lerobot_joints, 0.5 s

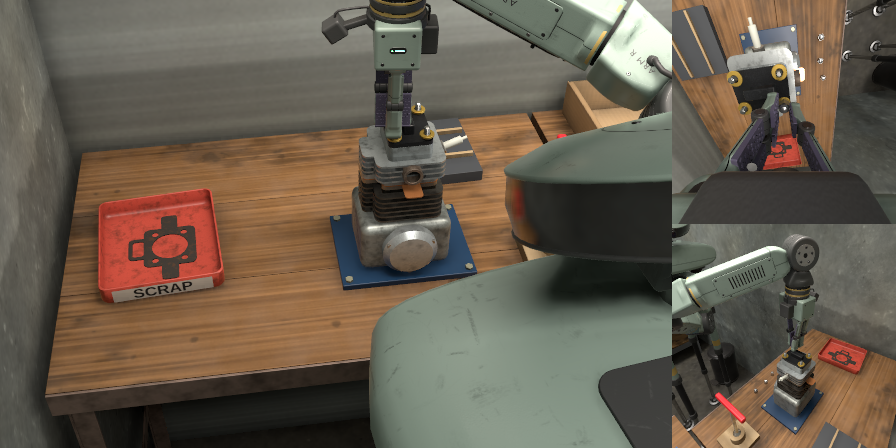R joints 53 120 -70 89 -59 107 -28, 693 1 247, 0 0 -100, -96 27 0, 13. Torso joints 606. Base. Camera -133 288 846, 73 -19 -66, -26 -97 -2
{"j1.pos": 52.7, "j2.pos": 120.4, "j3.pos": -70.4, "j4.pos": 88.5, "j5.pos": -58.6, "j6.pos": 107.4, "j7.pos": -28.2, "grip.pos": 11, "t1.pos": 606.0, "forward.pos": 0.0, "left.pos": 0.0, "turn_left.pos": 0.0}

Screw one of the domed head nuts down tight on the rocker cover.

{"j1.pos": 52.8, "j2.pos": 120.8, "j3.pos": -70.8, "j4.pos": 88.1, "j5.pos": -58.4, "j6.pos": 107.4, "j7.pos": 35.4, "grip.pos": 6, "t1.pos": 604.8, "forward.pos": 0.0, "left.pos": 0.0, "turn_left.pos": 0.0}
